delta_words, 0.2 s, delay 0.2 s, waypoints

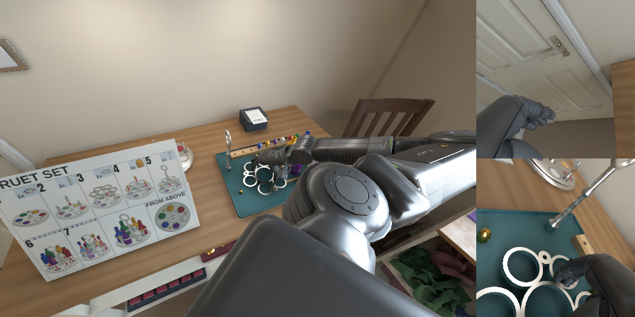R 120 575 451, 3 100 6, -83 -1 56, 81, tips 15 1 125, 23 96 126, 7 97 125, -10 40 60, -21 40 54. L -579 143 78, 0 100 0, 81 0 -59, 96, tips 15 12 123, 21 -106 124, 4 -106 125, -13 -107 122, -28 -104 102. Base. Head -54 46. Camera 602, 2 73 68, 100 -2 0

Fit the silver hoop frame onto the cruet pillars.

R up 50 close 15t505559486i499468499m498470496r500501497l500501498 L left 1 tipaway 0 B500500500 E501500
